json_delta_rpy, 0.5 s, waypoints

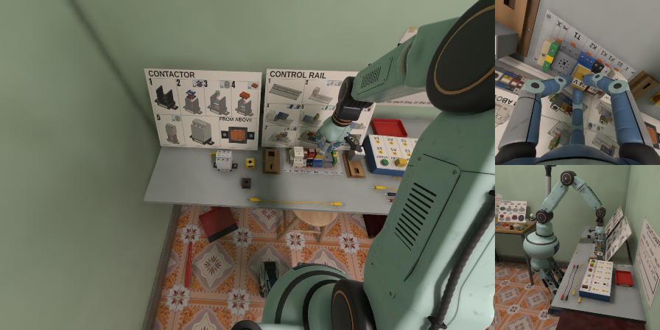R 465 -56 91, 0 0 -100, 1 100 0, 20, tips 0 -18 146, 16 9 146, -16 9 146. Base. Camera 39 213 673, 51 2 -86, 4 -100 0

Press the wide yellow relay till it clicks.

{"arm": {"position": {"x": -0.1, "y": 0.4, "z": -6.6}, "rotation": {"roll": -0.2, "pitch": 0.7, "yaw": 0.5}, "grip": 0.06, "thumb": {"thumb_x": 0.0, "thumb_y": 3.6, "thumb_z": -0.4}, "index": {"index_x": -5.3, "index_y": -2.9, "index_z": -1.3}, "middle": {"middle_x": 5.1, "middle_y": -2.9, "middle_z": -1.3}}, "base": {"forward": 0.0, "left": 0.2, "turn_left": 0.0}}
